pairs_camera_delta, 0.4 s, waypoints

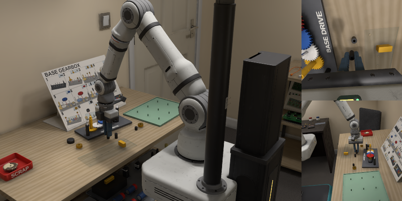R -191 145 1551, 1 93 37, 69 26 -68, 13. Base. Camera 1511, 0 -93 -37

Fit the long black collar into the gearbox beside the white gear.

position x=-56 y=-117 z=+60 rotation rx=+0.0 ry=+0.0 rz=+0.1 grip=-13 | base forward=+0 left=+0 turn_left=+0.0
